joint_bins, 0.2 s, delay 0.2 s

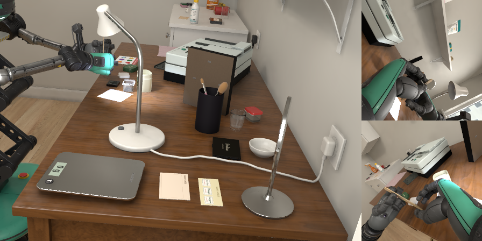R joints 21 31 -39 110 68 -31 39, 451 56 100, -16 91 -37, 98 18 1, 18, tips 15 31 125, 24 63 125, 6 64 125, -10 40 66, -22 39 60. L joints -12 27 -12 112 -15 29 138, 438 100 156, 23 -91 36, -97 -26 -3, 0, tips 14 -42 124, 23 -54 125, 6 -53 125, -11 -43 56, -22 -42 51. Torso joints 221. Base. Camera 737 -1382 529, 1 91 -41, 100 3 9

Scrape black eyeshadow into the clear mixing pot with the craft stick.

130 123 128 140 80 100 159 144 128 126 127 128 130 128 128 130 128 128 128 128 128 128 128 118 124 133 141 133 99 130 0 128 128 128 128 128 128 128 128 128 128 128 128 128 128 128 128 128 128 128
